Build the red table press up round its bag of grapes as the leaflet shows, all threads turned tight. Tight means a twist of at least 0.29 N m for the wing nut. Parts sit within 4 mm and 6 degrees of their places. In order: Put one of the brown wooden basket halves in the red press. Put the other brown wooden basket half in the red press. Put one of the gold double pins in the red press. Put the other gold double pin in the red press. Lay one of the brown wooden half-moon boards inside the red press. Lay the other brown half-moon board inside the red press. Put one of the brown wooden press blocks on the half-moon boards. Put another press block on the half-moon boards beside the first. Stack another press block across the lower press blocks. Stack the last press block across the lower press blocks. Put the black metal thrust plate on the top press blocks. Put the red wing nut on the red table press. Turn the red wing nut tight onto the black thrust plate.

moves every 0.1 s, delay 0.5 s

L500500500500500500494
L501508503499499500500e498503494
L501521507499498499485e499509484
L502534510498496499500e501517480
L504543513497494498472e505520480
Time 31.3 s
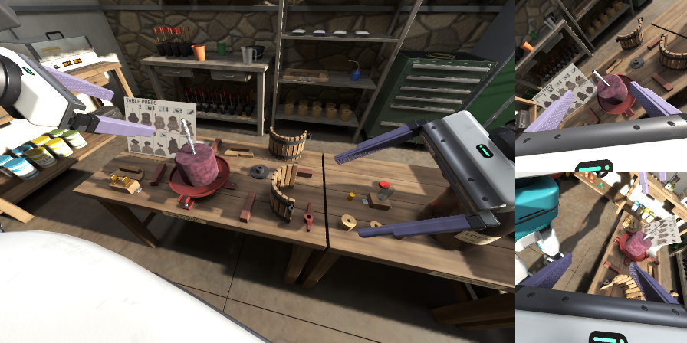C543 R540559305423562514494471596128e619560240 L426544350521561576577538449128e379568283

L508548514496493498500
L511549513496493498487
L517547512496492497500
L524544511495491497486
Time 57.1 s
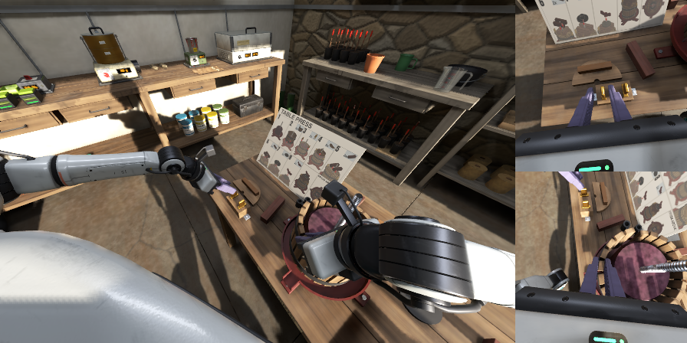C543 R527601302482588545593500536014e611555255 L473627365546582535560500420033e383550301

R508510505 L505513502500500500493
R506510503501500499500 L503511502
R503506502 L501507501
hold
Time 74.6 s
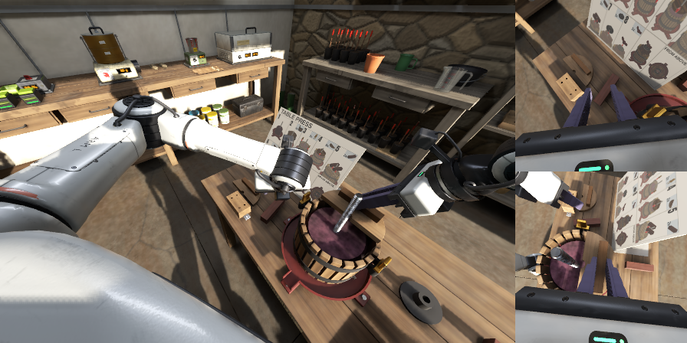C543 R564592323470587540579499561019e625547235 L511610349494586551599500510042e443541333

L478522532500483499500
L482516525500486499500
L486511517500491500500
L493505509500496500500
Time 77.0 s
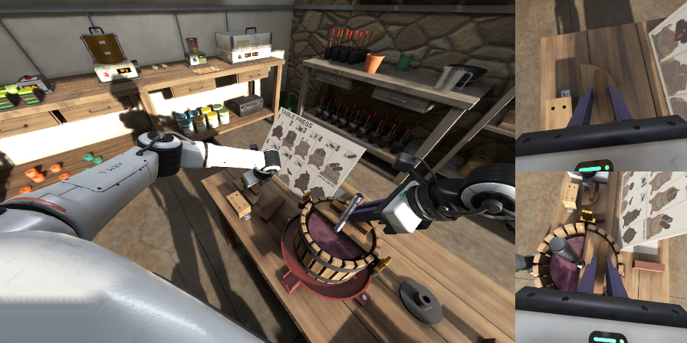C543 R561602321470587540580500560019e625552234 L489645385471587539579499561034e446557330

R500500500
hold
hold
hold
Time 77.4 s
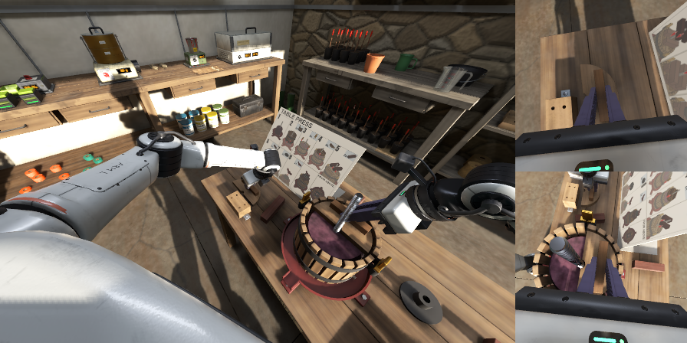C543 R561602321470587540580499560025e625552234 L489645385471588538579500561020e446558330

R501487499e502490500 L500486500
R504475496 L501473499500501500500
R511471490 L502465495500507500500
R518475484500499501504 L503466488500513500500
R529486476 L504469486500516500500
R537497470501500501507 L504474484500518500500
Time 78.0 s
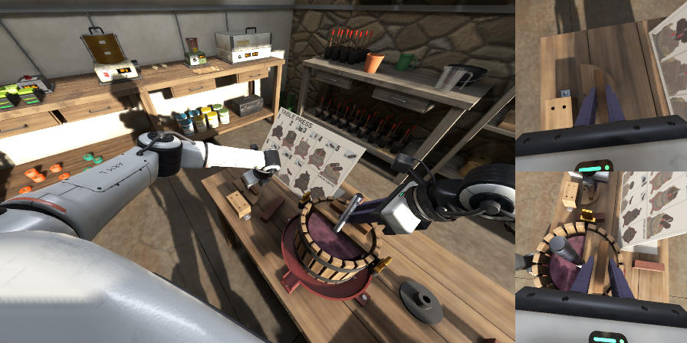C543 R561602321471587540580499560033e625552234 L489645384471588538579500561019e446557330

R540504466501500501500 L505478484500519501500
R539506466501499501503 L505478484500519501500
R538508466 L506479484499518500500e480485498
R538509465500500501504 L505480484499518500500e482484498
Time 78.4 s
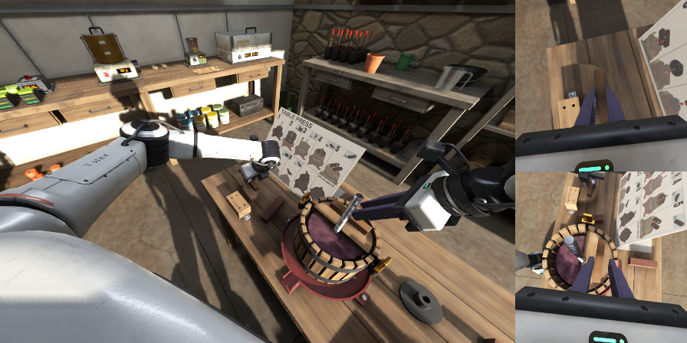C544 R566591317470587540580499561033e627546229 L490632382475588541585499552019e439551331

R538511464500500501500 L505480484500519500500
R537513464500500501503 L505481483500519500500
R536514465501500500500 L506481484500518500500
R536517465501499500503 L506483484500518501500
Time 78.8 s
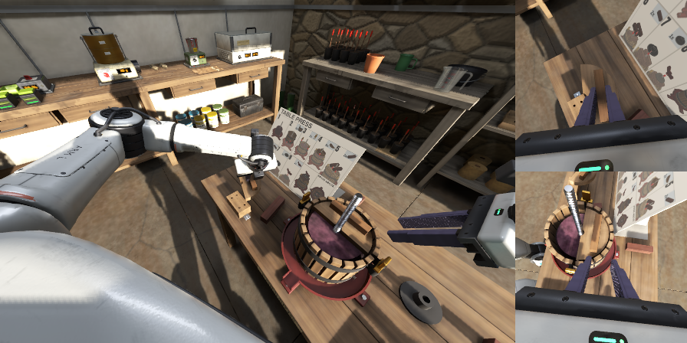C543 R582592303469586541579499561043e631544206 L492622375487587547596500527019e429545331

R536518465 L506483484499519501500
R535519466500500501503 L506483483499519500500
R534521467501500501500 L506484483500519500500
R535523467 L506485482500518500500
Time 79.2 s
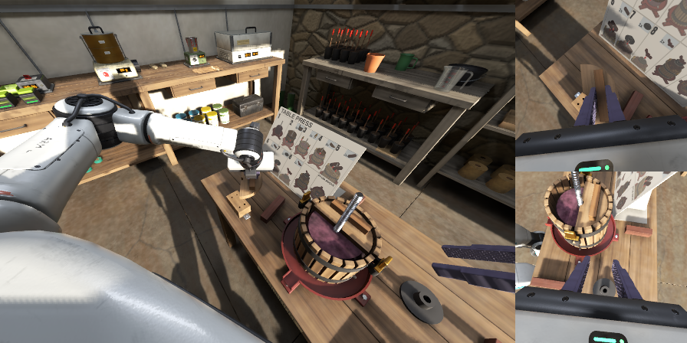C543 R599596288468585542579500561050e628538185 L495613368501587549600499498019e420538329

R535524468 L507485482500518500500
R534525469500499500500 L507485481500519500500e489492494
R534527471 L507485481500519500500e489490494
R535528472501499500503 L507486481500519500500
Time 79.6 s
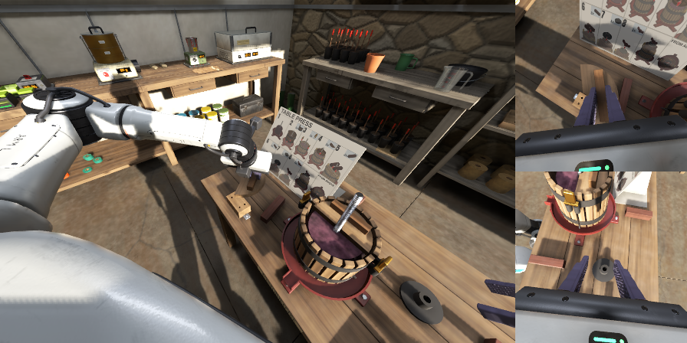C543 R615603273467584543579500561056e623531172 L497605361514588546596500470019e413535327

R535529473 L507488481499519500500
R536529474500500500500 L507488481499518500500
R535529476500500500500 L508489481500518500500
R534528479501500500500 L508490481500519500500
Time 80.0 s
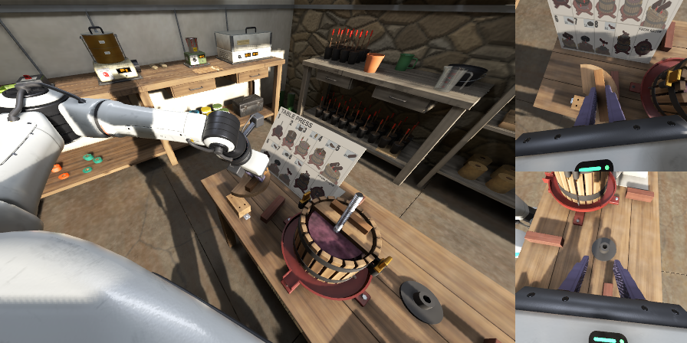C543 R630614259466583544579500562056e621529168 L500599353527588540583500445019e408533324

R528523483 L509490481500519500500
R521517488 L509491481500519500500
R512509493 L509492480500519500500
L509492481500519500500
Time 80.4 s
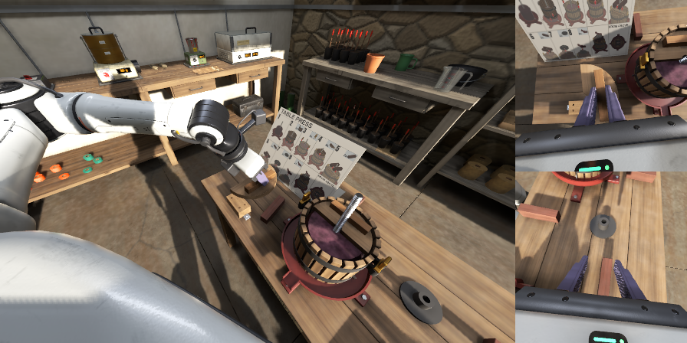C543 R645626247464582544578500562059e624532172 L504594344537588531565500424019e404530322

L509493481500519500500
L509495481500519500500e506497503
L510496481500519500500e508496504
L511496481500518500500
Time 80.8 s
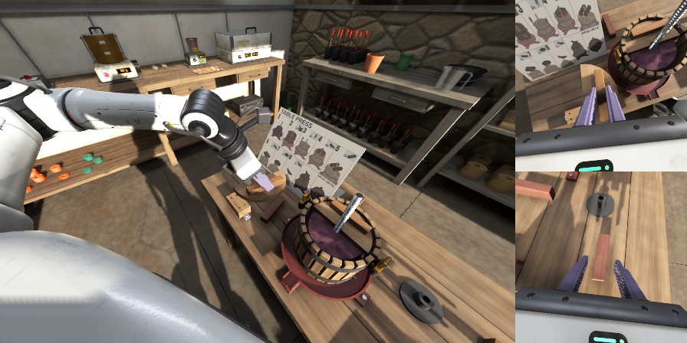C543 R657636240464581545578500563059e627540180 L507589336544588519540500408019e403530321

L511496481500518500500
L512497482500519500500
L512499482500519500500
L513500482500519500500
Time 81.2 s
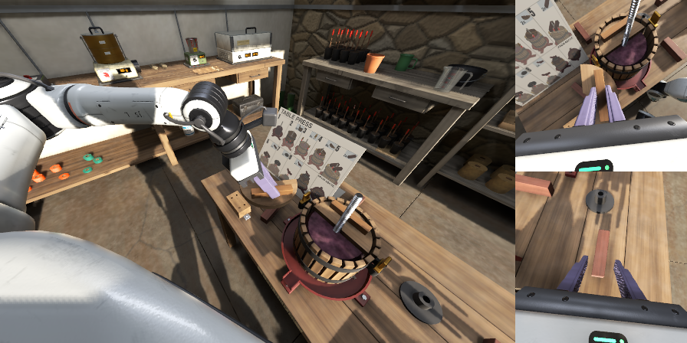C543 R658637240464582545578500563059e627540181 L511587328548588506513500401019e404529322

L515500482500519500500
L517500482500518500500
L519502482500518500500
L522503481500519499500
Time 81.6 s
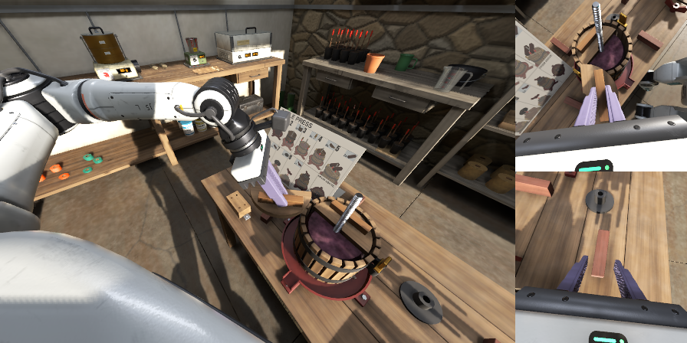C543 R659637240464582545578500563059e627540181 L517585320547588493484500401019e410528325

L524505482500519499500e535501507
Re501500501 L525506483500518500500e539502505
L528508486500518500500e542505504
Re501498502 L530510490500517499500e543508502
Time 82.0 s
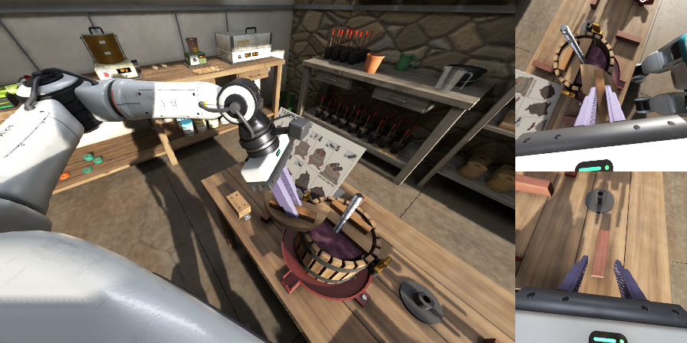C543 R659637240464582545578500562059e627540181 L523585312543588480457500410019e419529329

L526513499500511499500
L520513506501505499500
L511510506
hold
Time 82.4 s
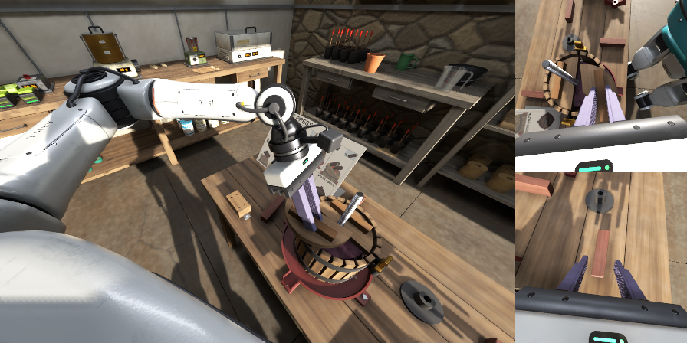C543 R658637239464582545578500562059e627540180 L533587304535588468433500425019e435530332

hold
hold
R498508501500500500497 L499504501499500501500
R496517502500501500493 L499509502498500501500
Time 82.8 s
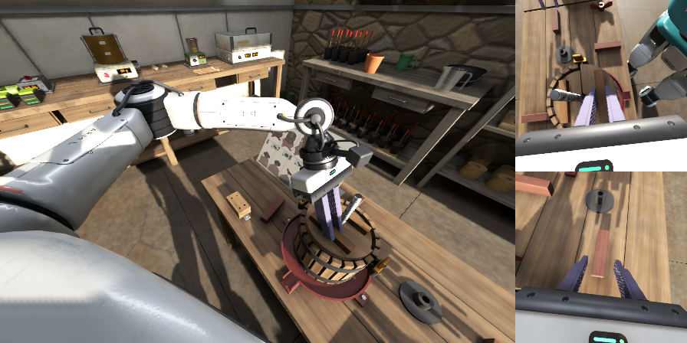C543 R658638240464582545578500563059e627540181 L544593303529588462421500439019e450535333

R495521503 L499512501
R495520503500501500495 L500513501
R496518504 L500512500
R498515504 L500511500
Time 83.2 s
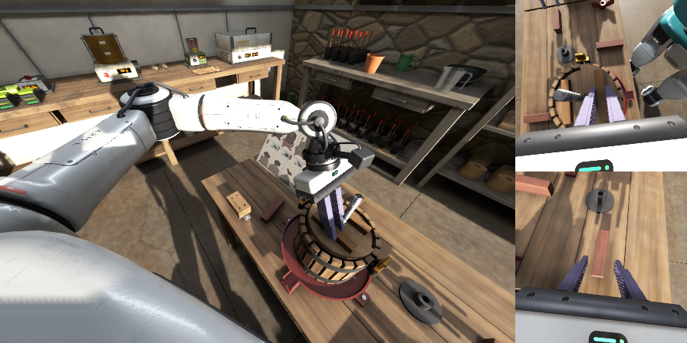C543 R659638240464582545578500563059e627540181 L546594303530588463421501439019e450535333

R499509502
L500502500
hold
R500500500500500500460 L500500500500500500513
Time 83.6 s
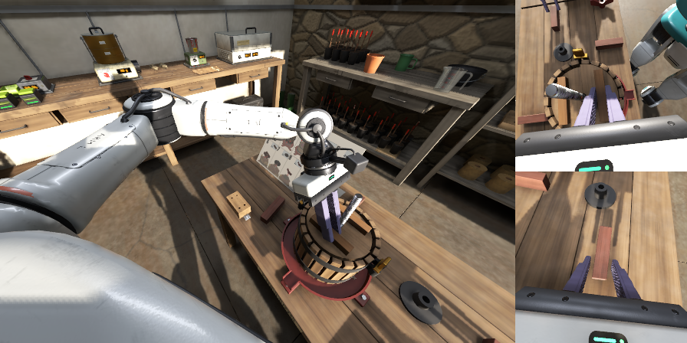C543 R656645241465582545579500562047e628544184 L545599304529587461421499439019e451538333

R500500500500500500460
R499500500500500500460
hold
hold
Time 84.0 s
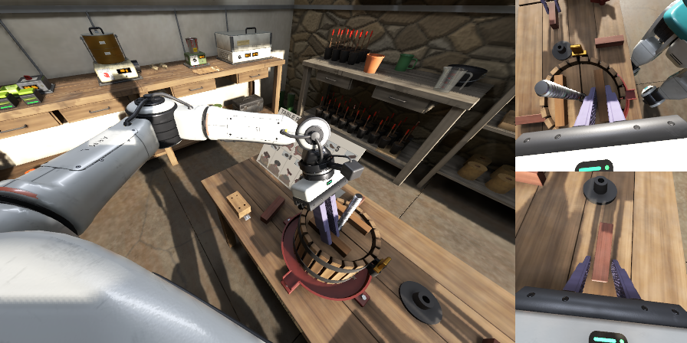C543 R656650242465582545579500561047e628546186 L545602304529587461421499439019e451540333

R500500500500500500468
hold
hold
hold
hold
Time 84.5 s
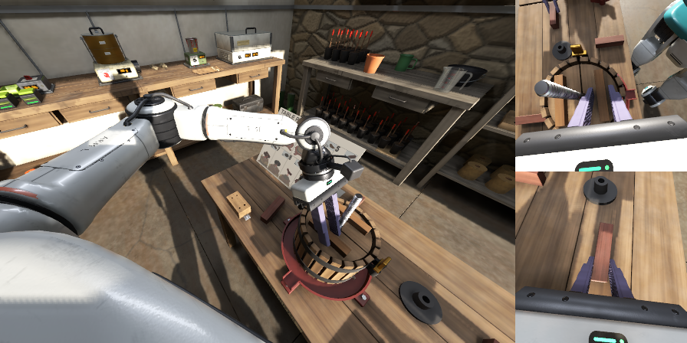C543 R656650242465582545579500561032e628546186 L545602304529587461421499439032e450540333

R501488500 L499488501
R500475501 L497476504
R497466505500501500500 L495469509500497500500
R493465511500502501500 L494468514500494500505
R487467522500505501500 L492472522500490500500
R481472532500507501500 L491477530500485500509
R478475538500509500500 L490480533500483500500
R477477540500510500500 L490482532500483500511
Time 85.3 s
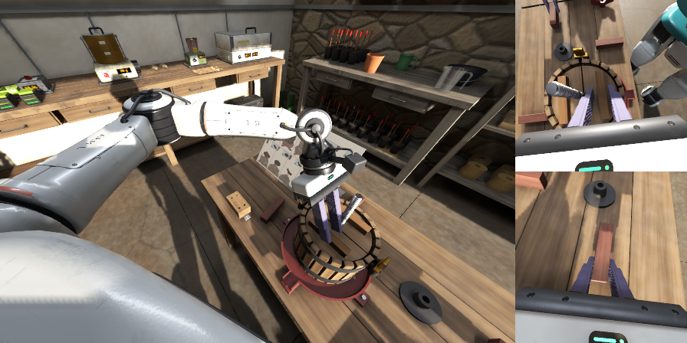C543 R656645242465582545579500561031e627543183 L545597305529587461421499439032e450537333

R476480541501510500500 L490483531500483500500
R476481541501509501500 L490482532500482500504
R476482541500510501500 L490481533500482500500
R476482541500510500500 L490482533500483500504e484486496
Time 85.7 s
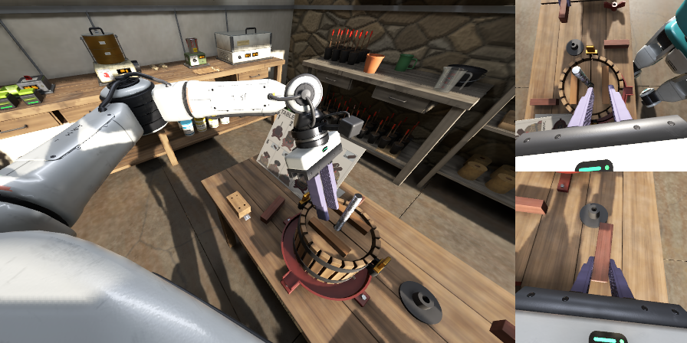C543 R650631251468582547583500556031e625535176 L541585314535587466431499427034e443532333

R477483540501510500500 L489481534500483500500e487487496
R478483537501509501500 L489481534501483500503e488489496
R482486530500508501500 L489481534501482500500
R488489522500506501500 L489481534500482500500
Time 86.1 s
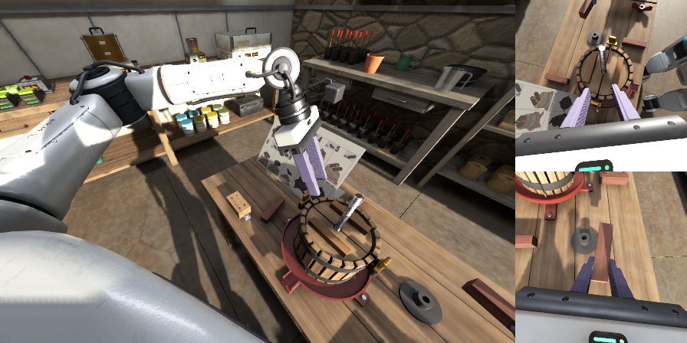C543 R640622268476582551590500543031e625533174 L537577328543587476453499412049e434528332

R494495511 L488481534500483500500
R498498504 L489482532500483500500
L489483532501483500500
L488483532501483500500
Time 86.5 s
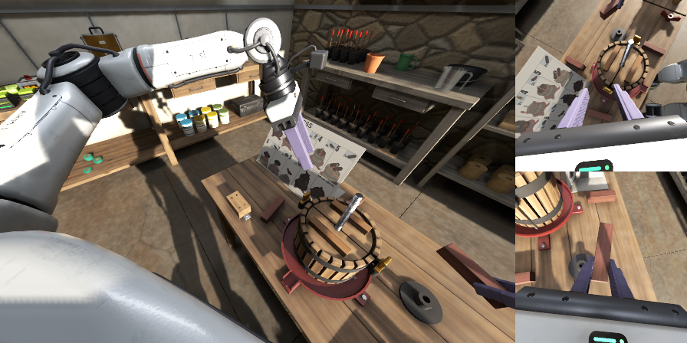C543 R630614285483582554595500530031e626536178 L532568342547587488477499403056e428522330

L488482532500483500500
R500500499 L489483531500484500500
L491486525500487501500
L493490518501490501500
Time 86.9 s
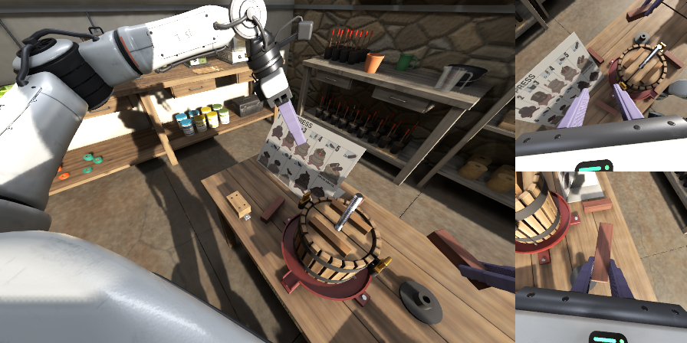C543 R626611291486582555597500525031e627538182 L527560357549587501503499400056e426518329

L497494509501495500500
L499498503
hold
hold
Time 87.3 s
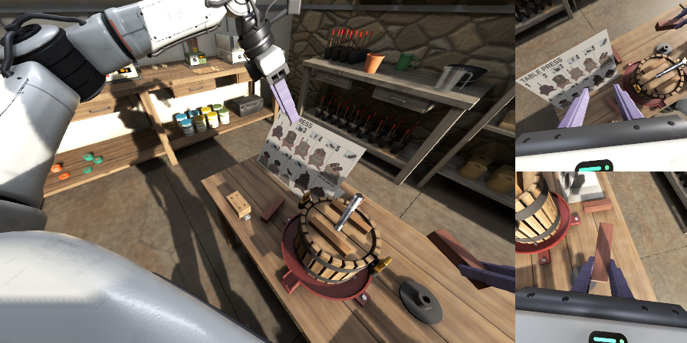C543 R626611291486582555597500525031e627538182 L521552371547587513528499404056e426514328

hold
hold
B500500498
B500500493
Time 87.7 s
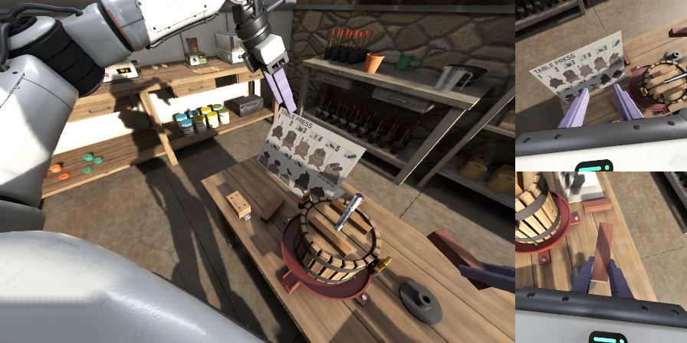C543 R626611291485582555597500525031e627538181 L520549376546587518537500407056e427513328

B500500486
B500500478
B500500470
R501500499 L501500500 B500500462
B500500456
B500500449
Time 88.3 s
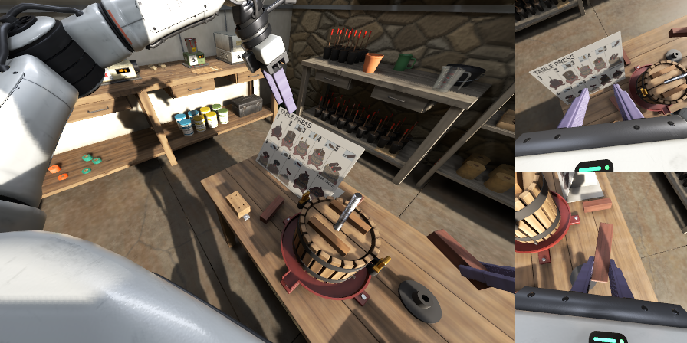C543 R626611291485582555597500525031e628538181 L520549376546587518537500407056e427513328

B500500443
L501500499 B500500438
R500500499 B500500433
B500500429
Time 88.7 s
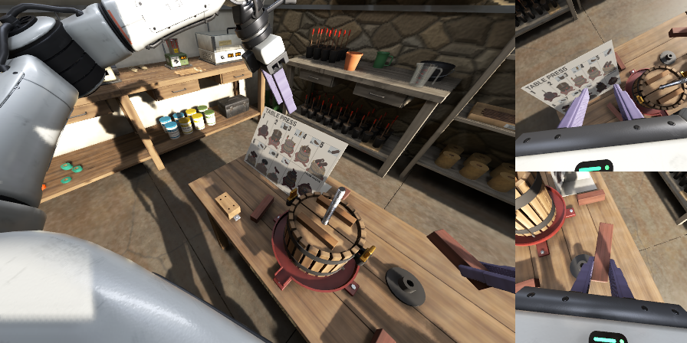C543 R626611291485582555597500525031e627538181 L520549376546587518537500407056e427513328

B500500425
R500499500500501499500 B500500422
B500500419
R500499500500500500500 B500500418
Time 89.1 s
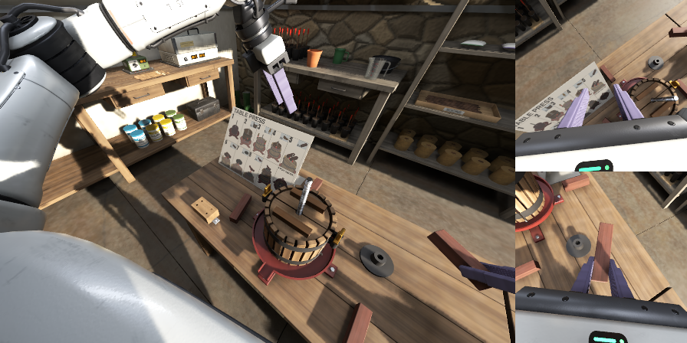C543 R627611291485582555597500525031e627538181 L520549375546587518537500407056e427513328

B500500417
B500500417
B500500417
L500500500 B500500419
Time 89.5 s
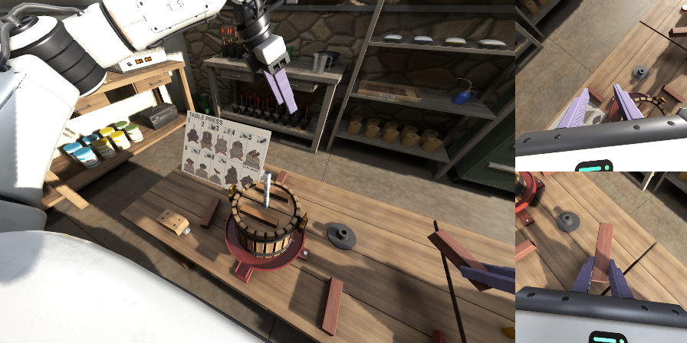C543 R627612291486582555597500524031e627537181 L520549375546587517537500407056e427513328

B500500421
B500500424
B500500427
R500500500 B500500431
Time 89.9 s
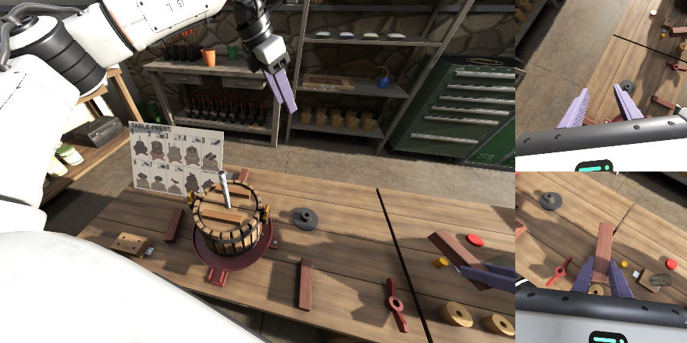C543 R627611291486582555597500524031e627537181 L520549375545587517537500407056e427513328

B500500436
B500500441
B500500447
L499499500 B500500453
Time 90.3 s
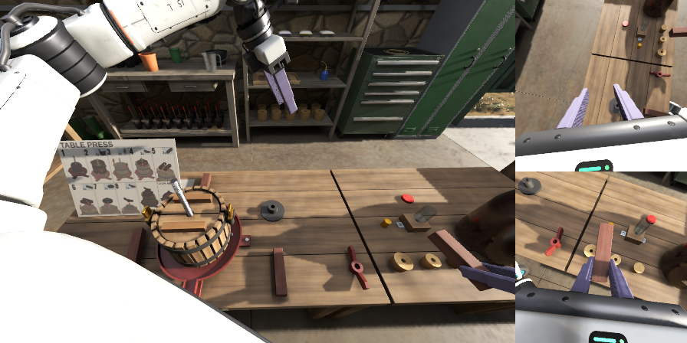C543 R627611291486582555597500524031e627537181 L520550375545587517537500407056e427513328

B500500460
R499500501 L499500500 B500500467
B500500475
L499500501 B500500482
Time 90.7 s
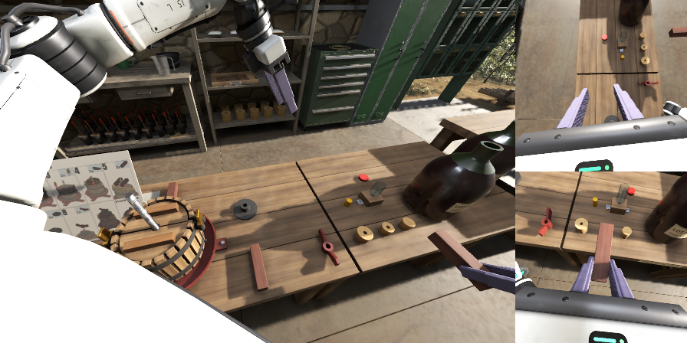C543 R627611291486582555597500524031e627537181 L520550375545587518537500407056e427513328

R499499501 L498500501 B500500490
B498500497
B492500500
B481500501
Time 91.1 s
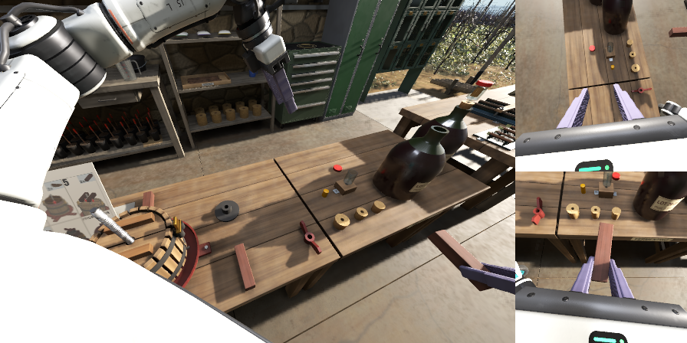C543 R627612291486582555597500524031e627537181 L520549375545587518537500407056e427513328

B469500500
B459500500
R500499499 B451500500
B444499501
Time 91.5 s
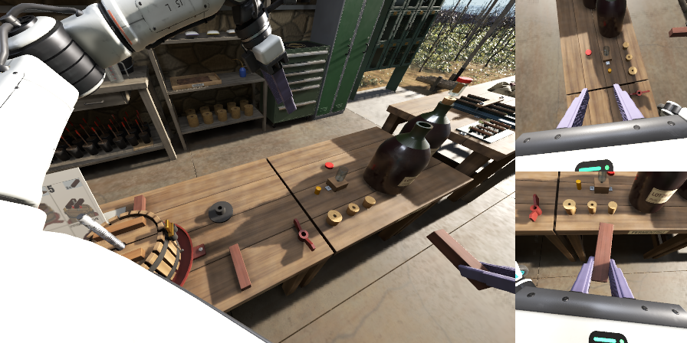C544 R626611291486582555597500524031e627538181 L519549376545587518537500407056e426513328

B438499501
B435500501
B434501500
B435500500
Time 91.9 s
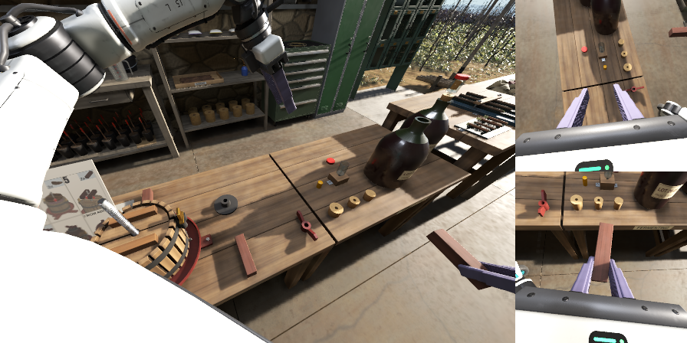C544 R626611291486582555597500524031e627538181 L519550376546587517537500407056e426513328

B438500501
B442500501
B448500500
B457500500
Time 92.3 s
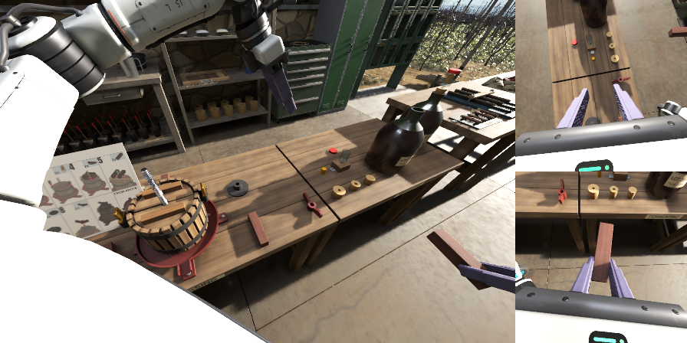C543 R626612291486582555597500524031e627538182 L520549376546587518537500407056e426513328

B466500501
B477500501
B488500500
B497500503
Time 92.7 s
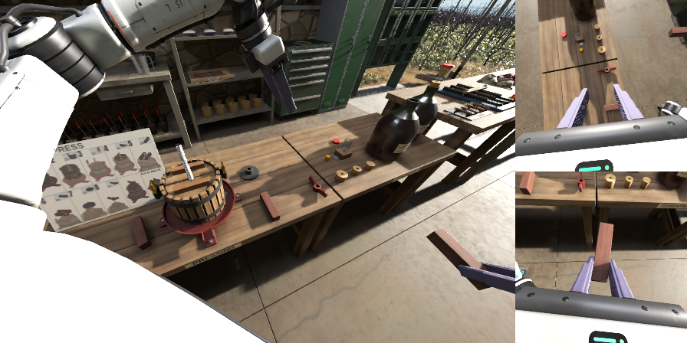C543 R626611291486582555597500524031e627538182 L520549376546587518537500407056e427513328

B500500512
B501500526
B500500540
R499499501 L498500500 B499500551
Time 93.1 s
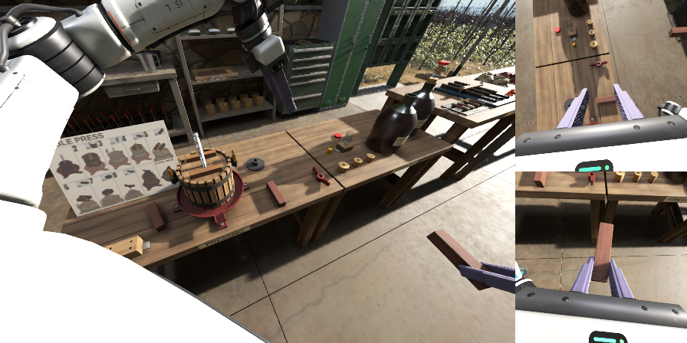C543 R626611291486582555597500524031e628538182 L520549376546587518537500407056e427513328

R499499501500499500500 B499500561
R499499501 L498500500 B500500568
B500500573
B500500574
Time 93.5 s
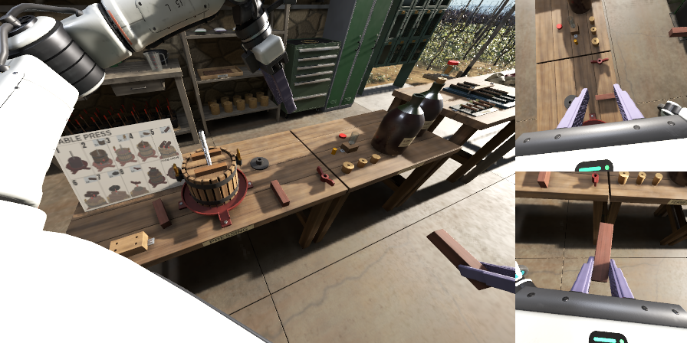C543 R626612291486582555597500524031e627538182 L519549376545587518537500407056e426513328

B500500574
B500500570
B500500564
B500500556
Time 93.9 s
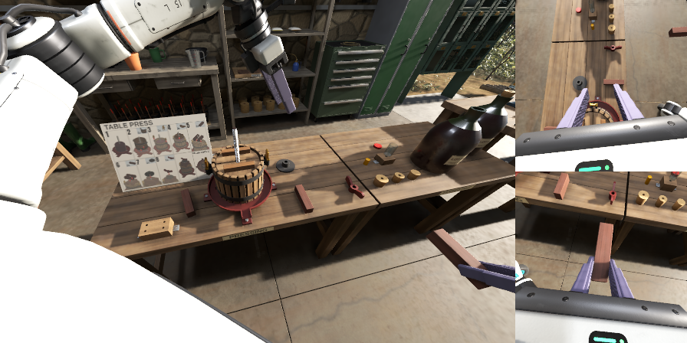C543 R626611292485582555597500525031e628538182 L519549376546587518537500407056e426513328

B500500546
L501500500 B500500533
R501500499 B500500520
R501500498501501500500 L502500499
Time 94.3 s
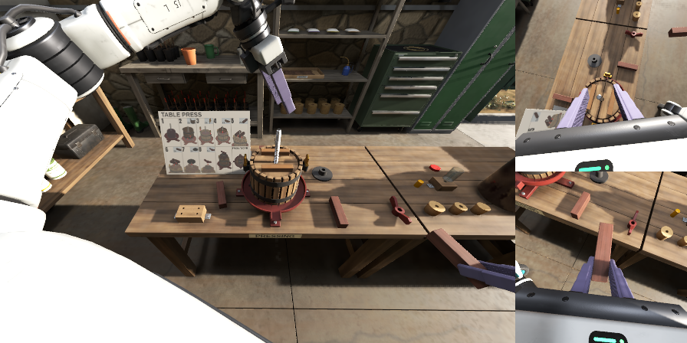C543 R626611292485583555597500525031e628538182 L519550376546587518537500407056e426513328

R501500498 L502500499
hold
hold
hold
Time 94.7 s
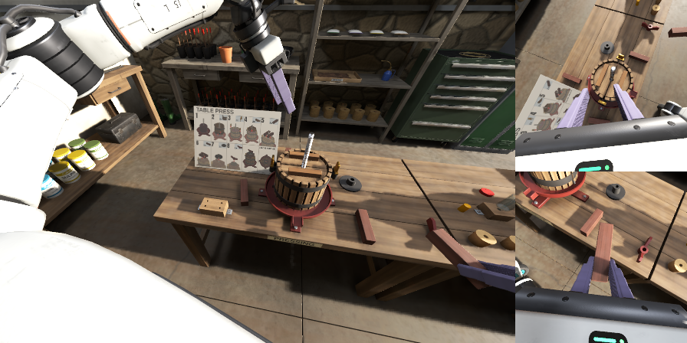C544 R626611292486583555597500525031e628538182 L519550376546587518537500407056e426513328

hold
hold
R491496509500501500500 L496512499500495500500
R482492519500503500500 L491525499500490500500
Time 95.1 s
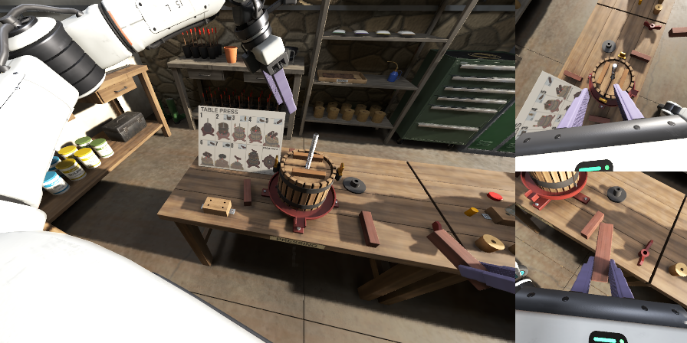C543 R626611291486582555597500524031e627538181 L520550375546587518536500407056e426513328

R473489528500505500500 L488536498500486500500
R469486533500505500500 L486541498500483500500
R467484535500506500500 L485543497500482500500
R467484535501506500500 L485543497500481500500
R467483535501506500500 L485543497500481500500
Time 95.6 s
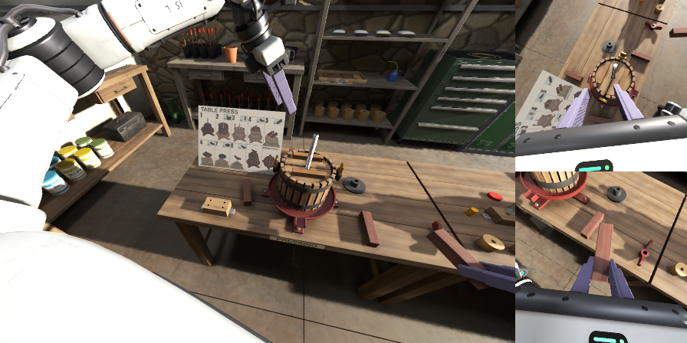C543 R625611292486582555597500524031e627538182 L519551375545587519539500408056e425514328

R467483535500506501500 L485543497500482500500
R467483535500506501500e498507549 L484544497500482500500e495510500
R467483535501506500500 L483545497500481500500e498511501
R466483535501506500500 L483545497499481500500e500513502
